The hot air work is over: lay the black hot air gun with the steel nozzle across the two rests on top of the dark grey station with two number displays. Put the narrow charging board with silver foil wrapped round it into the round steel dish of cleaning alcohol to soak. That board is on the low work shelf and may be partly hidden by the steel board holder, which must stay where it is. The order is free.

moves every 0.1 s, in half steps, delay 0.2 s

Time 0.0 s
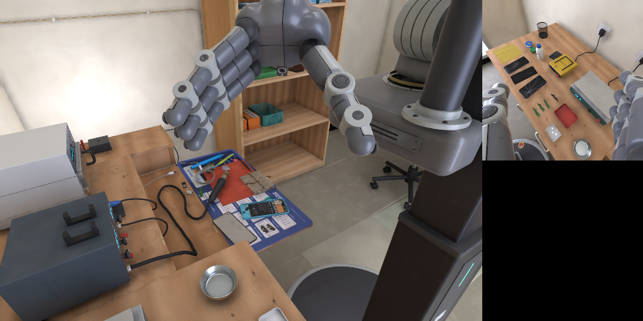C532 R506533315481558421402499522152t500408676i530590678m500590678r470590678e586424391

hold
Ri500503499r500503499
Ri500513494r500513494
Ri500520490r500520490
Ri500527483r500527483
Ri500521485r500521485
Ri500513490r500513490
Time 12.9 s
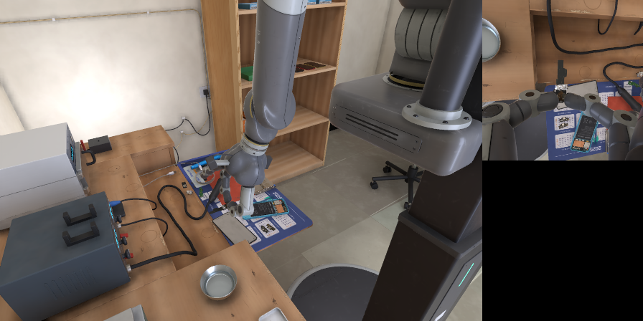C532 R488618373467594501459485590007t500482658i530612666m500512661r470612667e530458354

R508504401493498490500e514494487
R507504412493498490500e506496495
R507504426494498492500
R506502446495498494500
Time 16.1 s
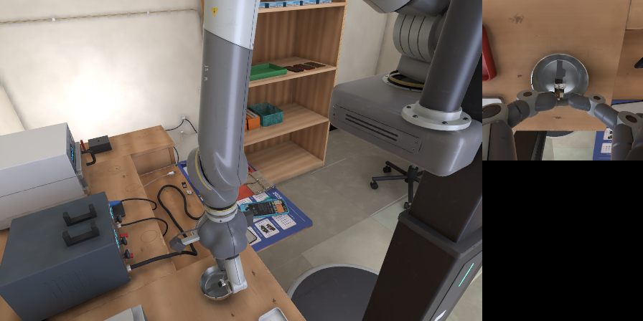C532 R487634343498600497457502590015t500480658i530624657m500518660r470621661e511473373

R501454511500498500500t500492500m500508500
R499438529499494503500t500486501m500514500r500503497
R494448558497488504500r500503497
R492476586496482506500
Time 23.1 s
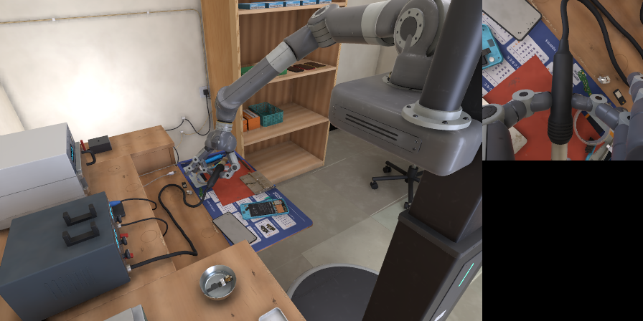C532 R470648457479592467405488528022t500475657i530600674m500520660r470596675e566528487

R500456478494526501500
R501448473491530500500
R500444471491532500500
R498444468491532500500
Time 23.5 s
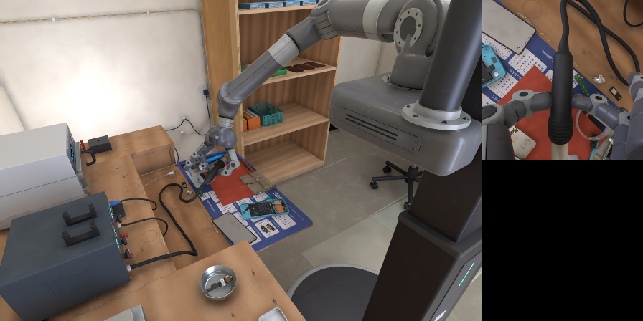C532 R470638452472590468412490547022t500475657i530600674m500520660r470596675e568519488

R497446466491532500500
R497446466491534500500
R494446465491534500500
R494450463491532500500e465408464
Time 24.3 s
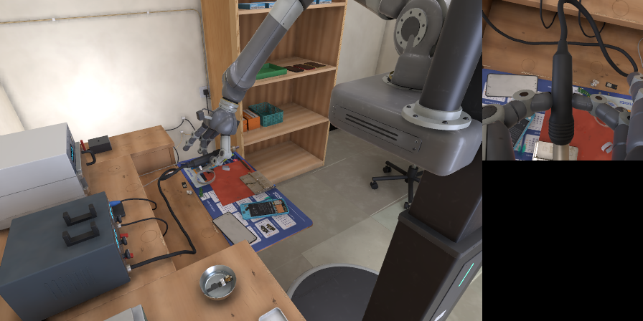C532 R467616437458587475448499585021t500475657i530598675m500520660r470596676e557480474

R485458454491534500500
R482458453493532499500
R480460454493534499500
R478462453494534501500
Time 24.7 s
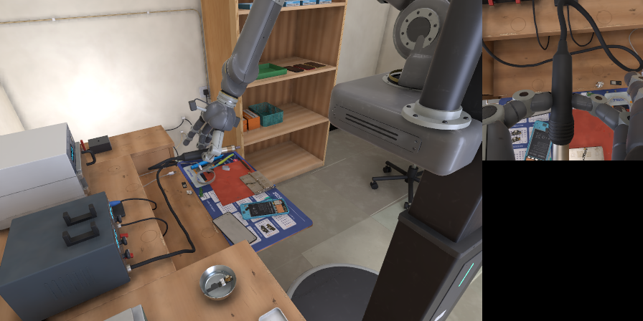C532 R464608428453586480469505595021t500475657i530596676m500520660r470594676e542460450

R476466449494534501500
R473468444493534499500
R471472443493532499500e477474400
R469476439494532501500e479480399
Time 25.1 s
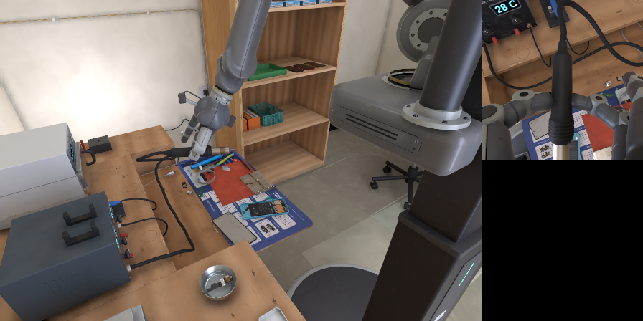C532 R458599415449585488498513599021t500475657i530595677m500520660r470594676e535450427

R466480438494532501500e479486395
R467486445496528500500e481492396
R470490450497524499500e485498399
R471490454497522499500e488502400
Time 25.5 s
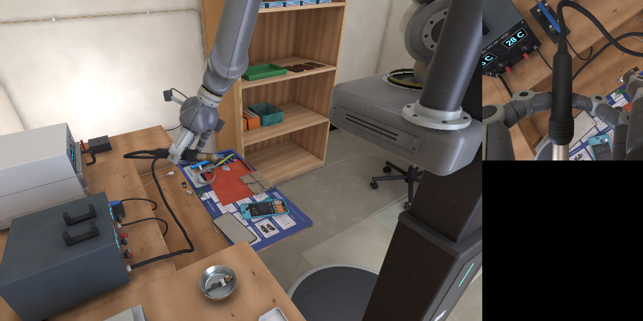C532 R452595404447585495519518596021t500475657i530595677m500520660r470594676e530447406

R473492453496522500500e492504400
R470492450496522500500e497510400
R468490447496524500500e501514400
R460488439496528500500
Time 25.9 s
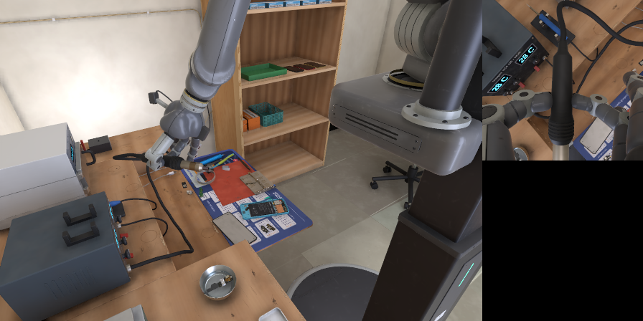C532 R445594394448585501536522591021t500475657i530595677m500520660r470594676e528448386

R457488432496532500500
R451492430494532501500t500513495i500500499m500474483
R448494432494530501500
R445498440496528500500
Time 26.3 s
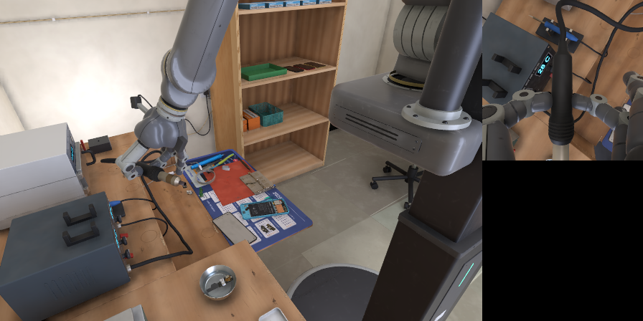C532 R436591380449586508555526579021t500475657i530595677m500520660r470594676e529453367

R444500443496526500500
R444502447496524500500
R444504451496520502500
R445506460496518502500
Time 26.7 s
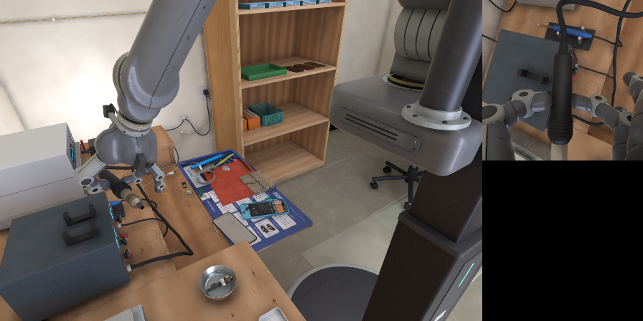C532 R422592365452587515572529563022t500475658i530595676m500519660r470594676e525461358

R448508461496516502500
R458506471496512502500e470536507
R473502480498508501500e477524513
R487498491498504501500
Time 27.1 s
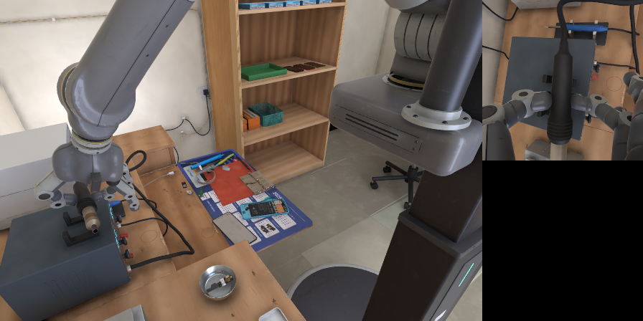C532 R412593357454587519579530553022t500474658i530595676m500519659r470594676e518471358

hold
hold
R500498500
hold
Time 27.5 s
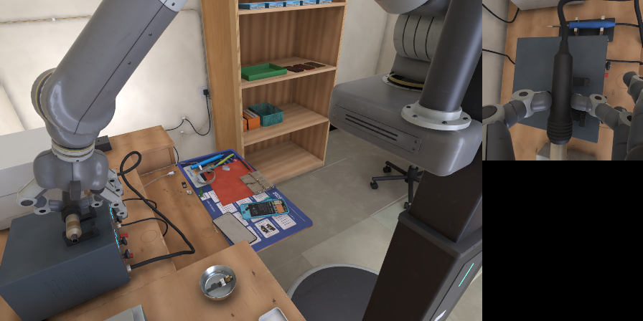C532 R409594355455587519581531551022t500474658i530595676m500519659r470594676e516472359

R503512501501500502500t500515493
R504528500504498503500e493514494
R504536500504498503500e489518501
R503532501e488518503
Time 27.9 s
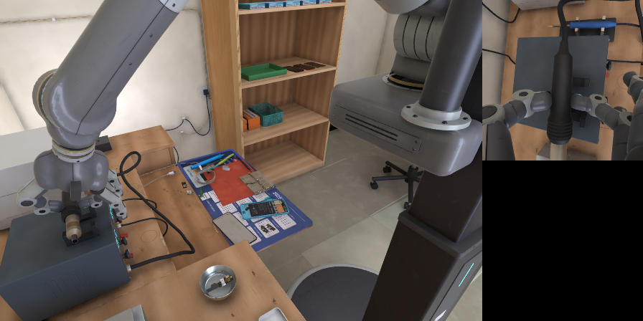C532 R409596355454587519580531551022t500474658i530595676m500519659r470594676e515474358

R504526498e489516501
R502522499t500512494m500480488e490514502
R500514500t500505498m500491496
Rt500499500m500500501
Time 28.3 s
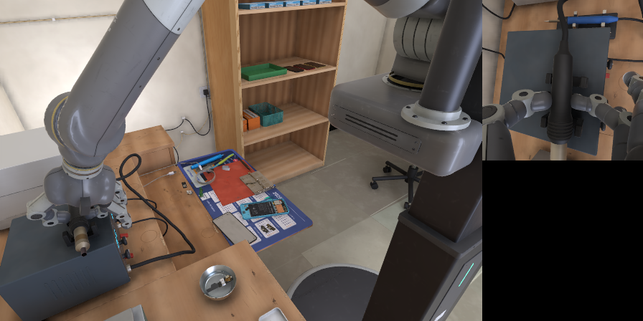C532 R409604355453586520580531552022t500474658i530595676m500519659r470594676e513478359

Rt500498500m500501500
Rt500497500m500503500
Rt500496500m500504500
Rt500493500i500513493m500509500r500514493
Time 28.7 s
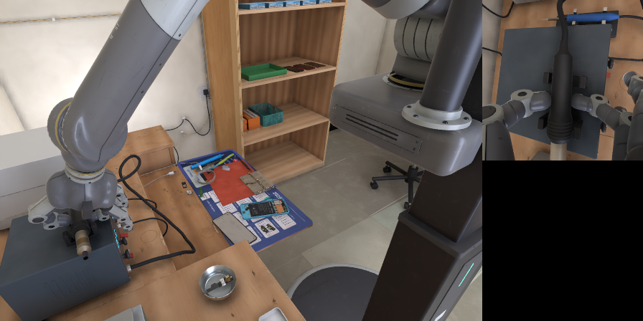C532 R409604355453586520579531552026t500472658i530595676m500521660r470594676e513478359

Rt500496500i500520489m500508500r500520489
Rt500499500m500505500r500520488
Ri500514491m500501500r500515489
Ri500511491r500511491
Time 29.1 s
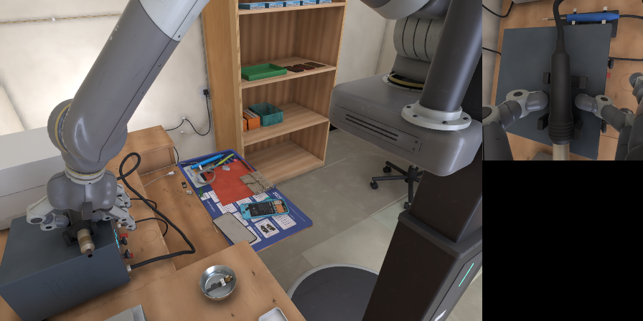C532 R409604355453586520579531552039t500467658i530610668m500529660r470610668e513478359

Ri500508493
Ri500504496r500504497
Rr500502498
Rr500501499
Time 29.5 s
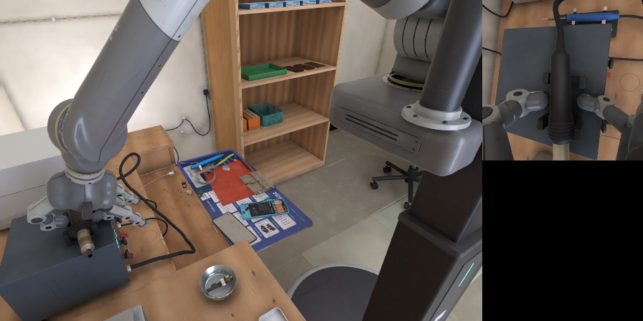C532 R409604355453586520579531552039t500468658i530619662m500530660r470623658e513478359

hold
hold
R503482501
R505462502t500496500m500504500e506470526
R513440505t500492506m500513512e511452541
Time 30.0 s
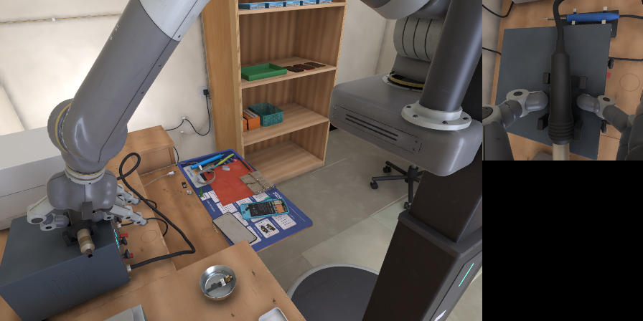C532 R409603355453586520579531552039t500468658i530620661m500530660r470624657e513477359

R524428509t500487515m500515517e524440537
R545424510t500488515
R563428512
R565438511
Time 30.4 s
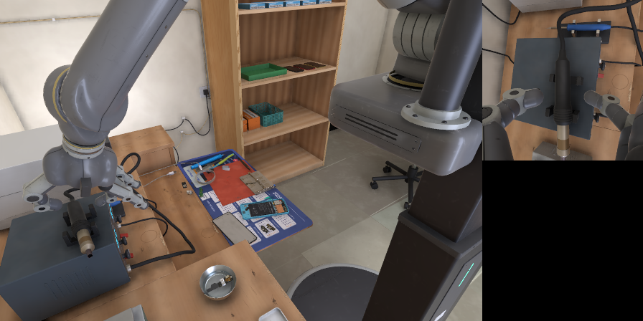C532 R415588357453586520579532552066t500456670i530620661m500545675r470624657e519464366

R556450511
R541466507
R527478505t500500499
R514490502
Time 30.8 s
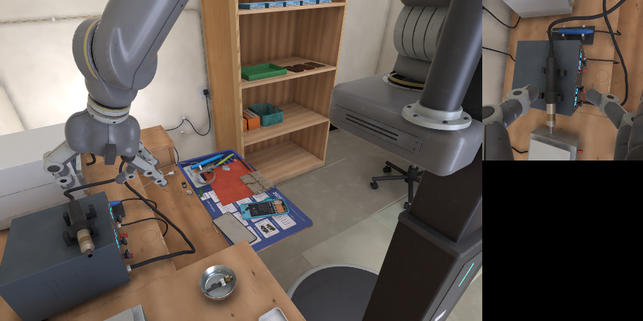C532 R427577359452586520579532552070t500452675i530620661m500545677r470624657e530451369

hold
R500500500
hold
hold
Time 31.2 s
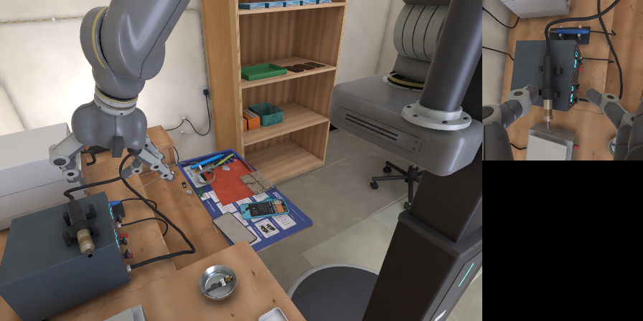C532 R429575359453586520579531552070t500452674i530620661m500545677r470624657e531450369

hold
hold
hold
hold
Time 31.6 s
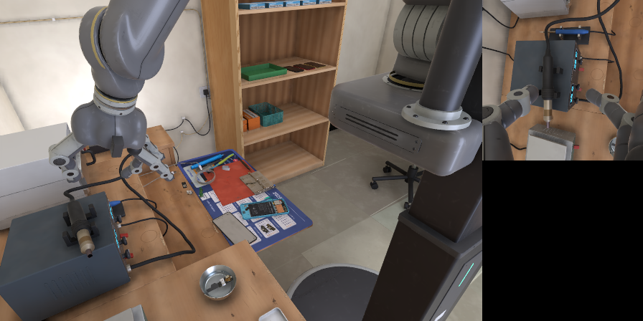C532 R429575359453586520580531552070t500452674i530620661m500545677r470624657e531450369

hold
hold
hold
hold
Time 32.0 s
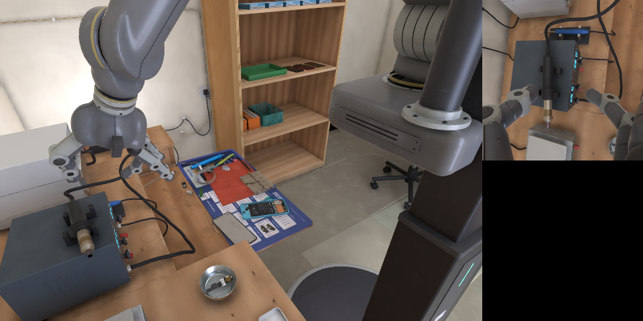C532 R429575359453586520580531552070t500452674i530620661m500545677r470624657e531450369

done
